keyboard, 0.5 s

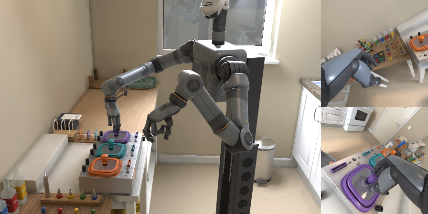R -231 757 1637, 0 100 1, 23 1 -97, 35, tips 17 21 124, 26 73 125, 6 72 125, -13 40 67. L -2 527 1066, 0 100 1, 96 0 27, 36, tips 17 -20 124, 26 -73 124, 6 -73 124, -13 -40 67. Base. Camera 1767, 0 36 93, 100 -1 0

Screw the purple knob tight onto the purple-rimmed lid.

R> a2 s1 q44 x13 thumb 0 8 0 index 0 -4 0 middle 0 -7 0
